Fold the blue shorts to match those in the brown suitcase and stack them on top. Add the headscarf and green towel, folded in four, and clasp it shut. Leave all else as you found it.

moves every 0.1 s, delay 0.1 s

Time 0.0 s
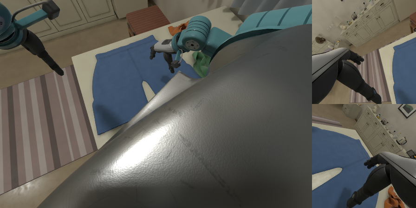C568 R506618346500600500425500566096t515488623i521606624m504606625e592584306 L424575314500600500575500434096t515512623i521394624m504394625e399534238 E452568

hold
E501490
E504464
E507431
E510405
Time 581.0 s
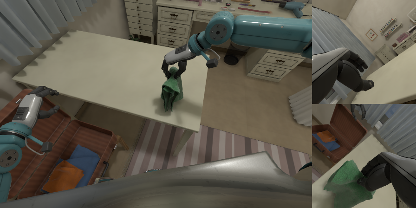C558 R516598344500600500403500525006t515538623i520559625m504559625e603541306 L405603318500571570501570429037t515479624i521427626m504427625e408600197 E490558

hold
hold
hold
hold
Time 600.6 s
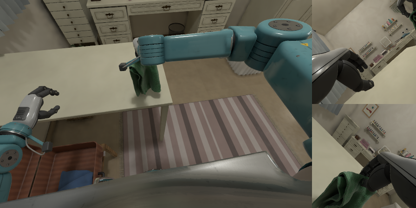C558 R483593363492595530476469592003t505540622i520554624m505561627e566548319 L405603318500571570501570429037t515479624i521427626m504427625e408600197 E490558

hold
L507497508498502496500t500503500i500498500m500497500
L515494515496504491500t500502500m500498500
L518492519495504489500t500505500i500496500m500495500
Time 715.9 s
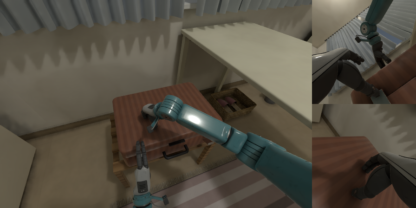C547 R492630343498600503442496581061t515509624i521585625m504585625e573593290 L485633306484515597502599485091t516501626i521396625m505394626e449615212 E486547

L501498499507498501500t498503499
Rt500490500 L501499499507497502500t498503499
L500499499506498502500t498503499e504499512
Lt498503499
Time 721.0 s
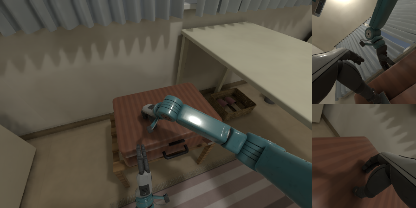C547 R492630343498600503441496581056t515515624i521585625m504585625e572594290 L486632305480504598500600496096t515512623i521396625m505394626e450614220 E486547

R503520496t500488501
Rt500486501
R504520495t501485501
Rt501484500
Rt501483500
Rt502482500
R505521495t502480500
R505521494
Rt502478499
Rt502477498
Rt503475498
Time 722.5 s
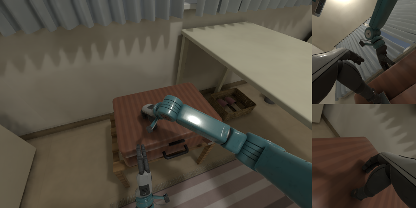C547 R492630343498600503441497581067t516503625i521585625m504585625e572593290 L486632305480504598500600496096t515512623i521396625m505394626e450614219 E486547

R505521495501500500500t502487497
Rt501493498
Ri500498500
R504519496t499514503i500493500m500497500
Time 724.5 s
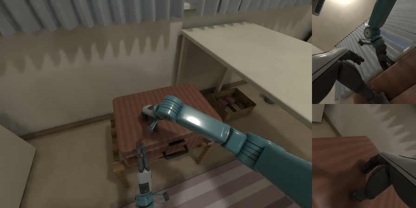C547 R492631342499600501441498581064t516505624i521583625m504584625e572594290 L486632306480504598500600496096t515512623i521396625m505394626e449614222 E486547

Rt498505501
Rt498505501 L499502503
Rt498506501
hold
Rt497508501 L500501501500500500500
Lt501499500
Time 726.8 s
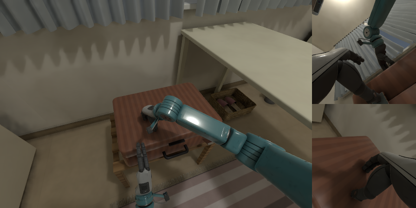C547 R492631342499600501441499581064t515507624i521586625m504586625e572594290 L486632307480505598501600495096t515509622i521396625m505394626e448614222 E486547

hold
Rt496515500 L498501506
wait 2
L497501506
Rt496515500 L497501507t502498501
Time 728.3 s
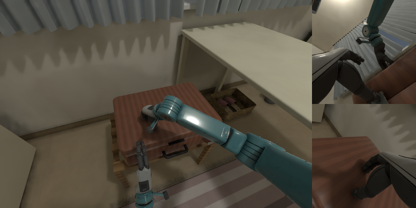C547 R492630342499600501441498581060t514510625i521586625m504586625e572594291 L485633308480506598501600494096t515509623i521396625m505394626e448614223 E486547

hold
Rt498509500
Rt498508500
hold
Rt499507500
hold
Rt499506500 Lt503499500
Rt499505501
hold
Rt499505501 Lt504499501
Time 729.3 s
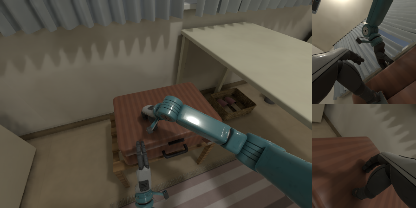C547 R492630342499600502441498581060t515510624i521586625m504586625e572594290 L485633308480506598500600494096t515509622i521396625m505394626e449614223 E486547

Rt499504501
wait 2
Rt499503500
L498500505
Lt502497500
Rt499502500
Lt501497500
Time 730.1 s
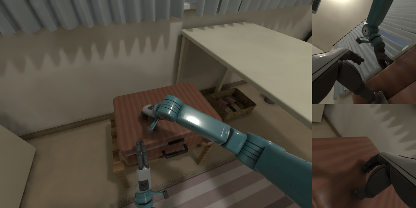C547 R492630342499600502441498581061t515510624i521586625m504586625e572594290 L485633308480506598501600494096t517511622i521396625m505394626e448614223 E486547

Lt500497501
Rt500502501
Rt500501501
Lt500496501
L498501505
Lt499496501
Rt499500500
Rt499500500
Rt499500501
Rt499500501
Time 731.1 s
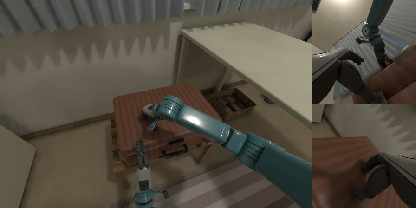C547 R492630342498600502441498581062t515509624i521586625m504586625e572594290 L485633308480506598501600494096t516511622i521396625m505394626e449614223 E486547

Lt499497500
hold
Rt499499501 Lt498497500
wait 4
R504515498t499498500 L499499502
R504510498 L499498499t497497501
R501506498 L500498498
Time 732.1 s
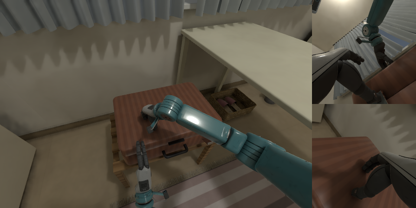C547 R492630342499600502441498581061t516510625i521586625m504586625e572593290 L485633308480506598501600494096t516510622i521396625m505394626e449614223 E486547

R498502498 L500499497
R494499499503500501500t499496500
R492496499 Lt500498500
R495496500 Lt501500501
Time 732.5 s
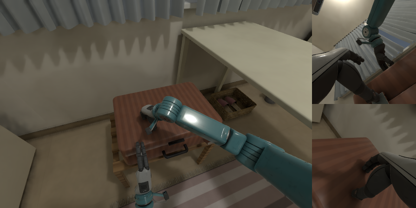C547 R490629341498600504441496581064t514507625i521586625m504586625e571594289 L485632307480504598500600496096t514508623i521396625m505394626e448614222 E486547

R498498500501500501500t501501499 Lt501501500
Lt502501500
R500501500 Lt502502499
Lt502501499
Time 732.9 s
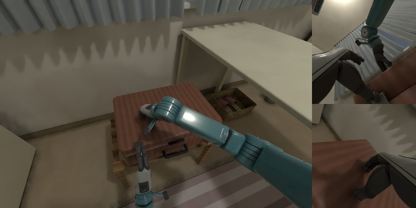C547 R490628341497600505442494581063t515508624i521586625m504586625e571594289 L485632307480504598500600496096t515509623i521396625m505394626e448614222 E486547

Lt501502500
R500502500 Lt500502500
R500503500 Lt499501501
R500502500 Lt499501500
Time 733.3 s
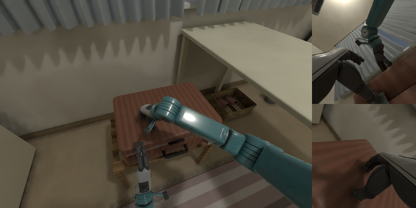C547 R490629341497600505442494581063t515508624i521586625m504586625e571594289 L485632307480504598500600496096t516511623i521396625m505394626e448614222 E486547

hold
Lt500501500
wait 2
Rt502501501i500502500
Rt525515501i501515498m500507501
Rt549539490i503530492m500525501
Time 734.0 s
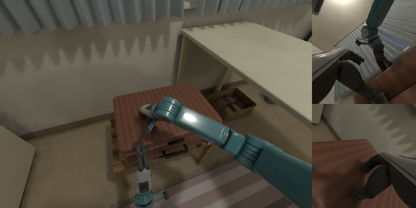C547 R490629341497600505442495581063t516509624i521587625m504586625e571594289 L485632307480504598500600496096t515513623i521396625m505394626e448614222 E486547

Rt553561472i505546480m500549492
Rt528573456i504539478m500553482
Rt494564457i503528480m500541478
Rt482540473i501512489
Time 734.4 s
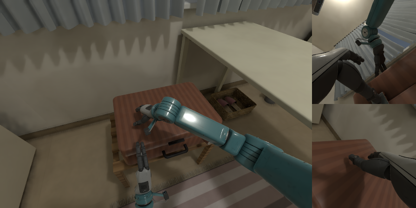C547 R490629341497600505442495581046t575576593i525634606m504639615e571594289 L485632307480504598500600496096t515512623i521396625m505394626e448614222 E486547

Rt489515490i501502498m501507493
Rt497499503i499467518m501483512
Rt499486514i496419510m501429520
Rt489475521i494406471m501395487
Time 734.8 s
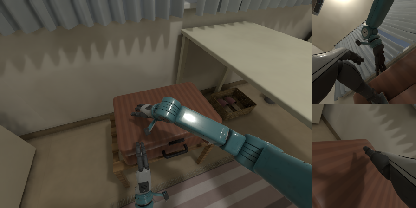C547 R490629341497600505442495581018t561599578i526624612m505642613e571594289 L485632307480504598500600496096t515512623i521396625m505394626e448614222 E486547

Rt476469522i496435447m501412450
Rt475477515m501456441
Rt483486507
Rt489486503i499500494
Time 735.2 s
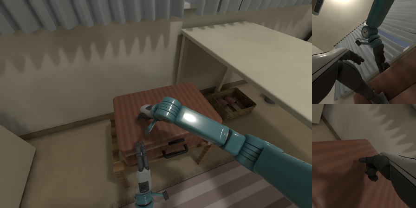C547 R490629341497600505442495581000t546579600i522543569m506540571e571594289 L485632307480504598500600496096t515512623i521396625m505394626e448614222 E486547

Rt492489502i498500496m500500496
R500501500t494489498
R499502500t498487498i499501498
R499504500
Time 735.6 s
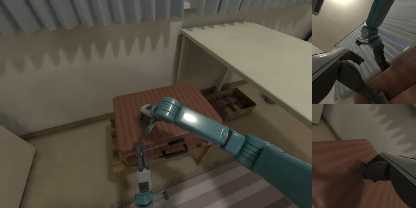C547 R490629341497600505442495581000t537568603i520543564m505540564e571594289 L485632307480504598500600496096t515512623i521396625m505394626e448614222 E486547

R498504500t499497499
R498504500i499500500
R498504500t499499500
R499505499500500501500
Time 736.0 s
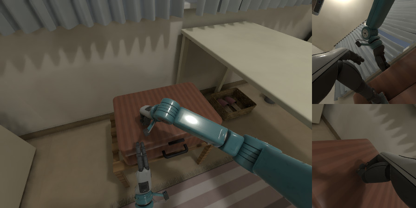C547 R489631341497600505442495581000t536565602i519543564m505540564e570595289 L485632307480504598500600496096t515512623i521396625m505394626e448614222 E486547

R499504499t499500500
R499504500
R498504500
R498504500
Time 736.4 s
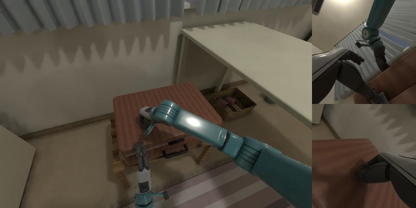C547 R488633341496600505442494581000t535565602i519543564m505540564e570595288 L485632307480504598500600496096t515512623i521396625m505394626e448614222 E486547

R499504500
R499504500
R499504500
R499504500501500501500
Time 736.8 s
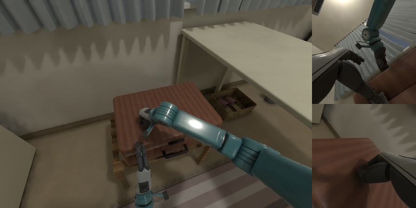C547 R488635341497600505442494581000t535565602i519543564m505540564e569596288 L485632307480504598500600496096t515512623i521396625m505394626e448614222 E486547

R500504500
R500504500500500500500
R500504500
R500505500
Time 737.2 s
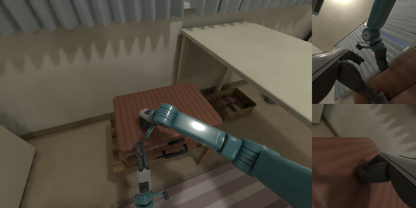C547 R488636341496600505442493581000t535565602i519543564m505540564e570596287 L485632307480504598500600496096t515512623i521396625m505394626e448614222 E486547

R500505500
R500500500t499500501
hold
hold
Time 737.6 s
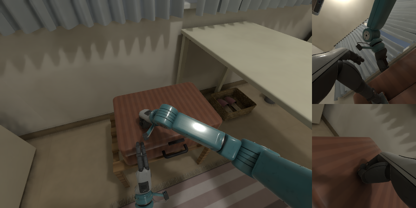C547 R488636341496600505442493581000t534566601i519543564m505540564e570597287 L485632307480504598500600496096t515512623i521396625m505394626e448614222 E486547

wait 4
R500502500
R500505500
R500508500
R500510500t500499502
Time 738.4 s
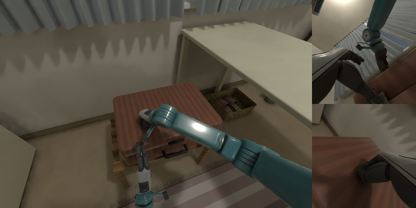C547 R487637341495600506442493581000t534566601i519543564m505540564e569597287 L485632307480504598500600496096t515512623i521396625m505394626e448614222 E486547

R501513501
R501515501
R501517500t500498503
R501518500
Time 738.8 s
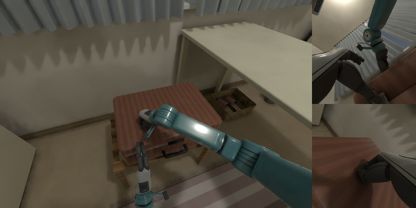C547 R487637342494600506441491581000t534567600i519543564m505540564e569597287 L485632307480504598500600496096t515512623i521396625m505394626e448614223 E486547

R501519500t500497504
hold
R502519499t499496505
Rt499495506
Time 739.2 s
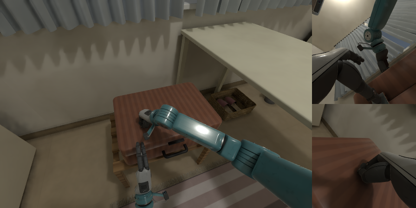C547 R487637342493600506441491580000t535568599i519543564m505540564e569597287 L485632307480504598500600496096t515512623i521396625m505394626e448614223 E486547

Rt499494506
Rt499493507i500499500
Rt499492507
Rt498491508
R503520498 L499501502
R503520498t498490508i501499500 L499501503
hold
Rt498489509 L500501503
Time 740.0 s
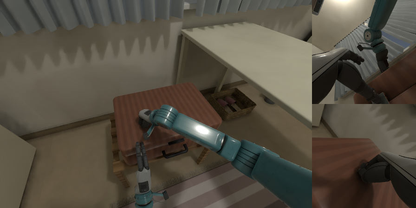C547 R486637343492600506442491581000t534568600i519542564m505540564e569597287 L485632307480504598500600496096t515513623i521396625m505394626e448614223 E486547

R503521498 L500500503
Rt498489509 L499500503
Rt498489509 L499501504
hold
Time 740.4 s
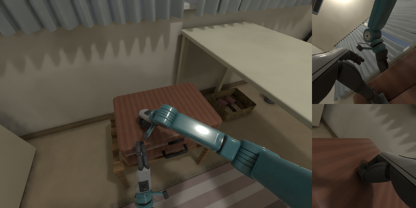C547 R486637343492600506442491581000t534567600i520542564m505540564e569597287 L485632308480504598500600496096t515513623i521396625m505394626e448614223 E486547

Rt498488510 L499501504t500499500
L498501504
L498501505t501498501
Rt498487510
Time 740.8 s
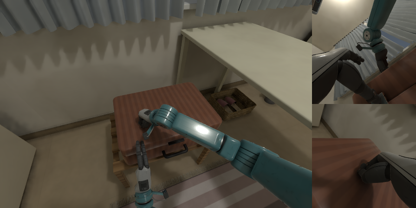C547 R486637343492600506442491581000t534567600i520542564m505540564e569597287 L485632308480505598500600495096t515514622i521396625m505394626e448614223 E486547

L498501505t501497501
L498501506
Rt498487511 Lt501497501
Rt498486511 L497500506
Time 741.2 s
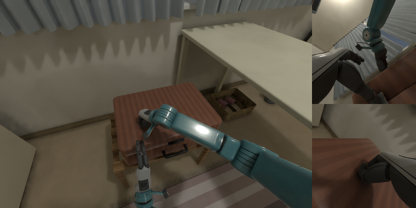C547 R486637343492600506442491581000t534567600i520542564m505540564e569597287 L485632309480505598501600495096t514513622i521396625m505394626e448614223 E486547

L497501507
L497501507t502496501
L497501508t502496501
R504523497
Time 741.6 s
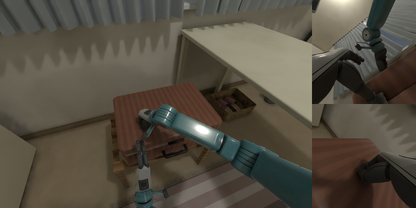C547 R486637343492600506442491581000t534567600i520542564m505540564e569597287 L485632309480506598501600494096t515513622i521396625m505394626e448614223 E486547

L497500508t502495501
Rt498486511 L496500509
Lt503495501
L496500510t503495501
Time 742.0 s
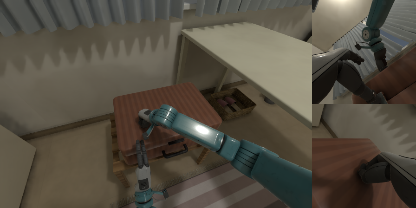C547 R486637343492600506442490581000t534567600i520542564m505540564e569597287 L485632309480507598501600493096t514513622i521396625m505394626e448614223 E486547

Lt503495501
L496499510
hold
hold
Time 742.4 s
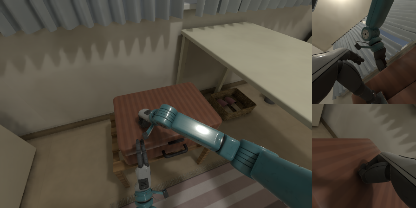C547 R486637343492600506442490581000t534567600i520542564m505540564e569597287 L485632310480508598501600492096t515512622i521396625m505394626e447614223 E486547

hold
hold
Rt499486510
hold
Lt503495501
hold
Lt504495501
hold
Rt499486510
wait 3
L497499509
Rt499487510
L497499510e501497515
Rt499487509 L496499510e500497516
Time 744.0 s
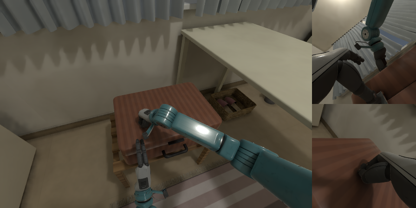C547 R486637343493600506442491581000t534567600i520542563m505540564e568597287 L485632310480508598501600492096t515512622i521396625m505394626e447614224 E486547

Le502497514
L496499511t505495501
hold
R504523496t499487509 L496499511
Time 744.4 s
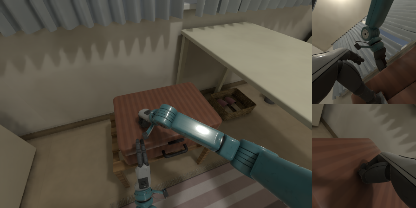C547 R486637343493600506442491581000t534567599i520542563m505540564e568597287 L485632310480508598501600492096t514513622i521396625m505394626e446614225 E486547

L496499511
Lt506495501
L495499512
R504524495t499487510
hold
L496499511
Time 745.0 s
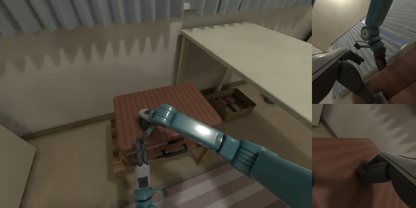C547 R486638344493600506442491581000t534568598i520542563m505540564e568597287 L484632311480509598501600491096t515513622i521396625m505394626e446614225 E486547

Rt499488510
hold
Rt500488510
hold
Lt506495501
R504524495
hold
Lt507495501
hold
Rt499488509
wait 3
L498499506
L499499502
L501499498
Rt500489509 L502500495
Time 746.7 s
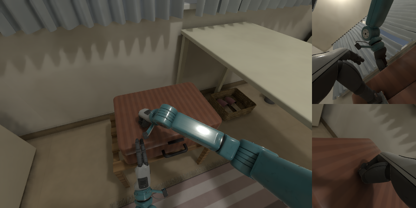C547 R486638343492600506442491581000t534568598i520542563m505540564e568597287 L484632310480507598500600493096t519511622i521396625m505394626e446614225 E486547

L504501492t500499501
L504501490t495503501
Rt499489509 L503502490t494504500
L503502490
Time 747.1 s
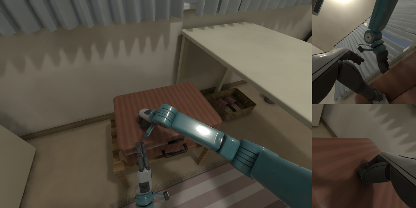C547 R486638343492600506442491581000t534568598i520542563m505540564e569597287 L486632306480504598500600496096t517511623i521396625m505394626e447614223 E486547

L503502490
L503502491
L502502495
hold
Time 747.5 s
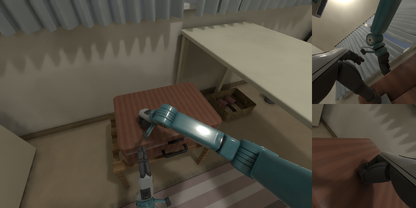C547 R486638344492600506442491581000t534568598i520542563m505540564e569597287 L487632302480504598500600496096t515512623i521396625m505394626e447614221 E486547

Rt499490509
hold
hold
hold
hold
L499502502
hold
hold
hold
hold
hold
Rt499490508
hold
hold
hold
hold
hold
hold
hold
hold
hold
hold
hold
hold
hold
hold
Rt498491508
hold
hold
hold
hold
hold
Rt499491508
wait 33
